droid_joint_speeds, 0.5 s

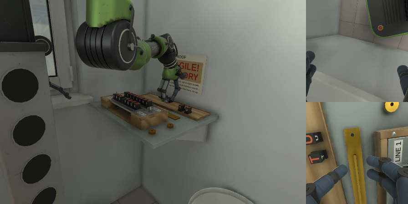R joints -2 -16 113 -19 -64 -149, 412 -240 82, -4 2 -100, -89 45 4, 30, tips 0 -24 145, 12 23 147, -12 23 146. L joints -22 -49 126 0 -97 2, 153 193 52, 32 -11 -94, -88 32 -34, 126, tips 0 75 145, 12 -74 147, -12 -74 147. Torso joints 791. Base. Camera -312 -472 309, 87 37 -31, 41 -91 4

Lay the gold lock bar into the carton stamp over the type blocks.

[-0.24, 0.12, -0.14, -0.13, -0.05, 0.23, 0.85, 0.000, 0.010, 0.000, 0.000, -0.011, 0.000, 0.000, -0.008, 0.000, 0.00, 0.00, 0.00, 0.00, 0.00, 0.00, 0.00, 0.000, 0.000, 0.000, 0.000, 0.000, 0.000, 0.000, 0.000, 0.000, 0.000, 0.000, 0.000, 0.000]
